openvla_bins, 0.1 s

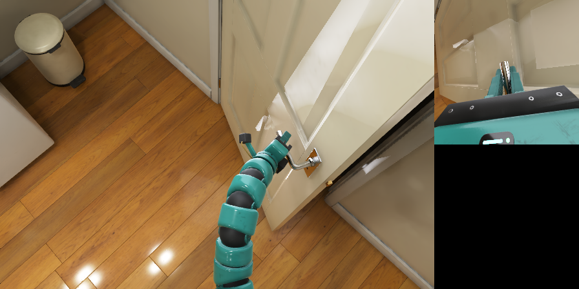R 187 -17 1068, 49 -50 71, 46 -54 -70, 16. Camera 2007, 0 -35 -94

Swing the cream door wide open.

112 131 125 134 129 134 23
